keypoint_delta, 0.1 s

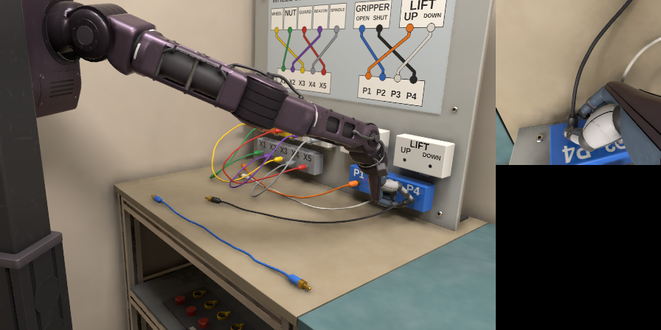R 366 349 931, 93 38 5, -36 85 38, 1, tips 16 30 104, 13 51 105, 6 38 53, -8 37 47, -18 36 43. Base. Camera 408, 0 28 96, 100 -1 0

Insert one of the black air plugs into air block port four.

R503499500499503503502495500t501527487i505473487m500500500r500500500l500500500 B500500500
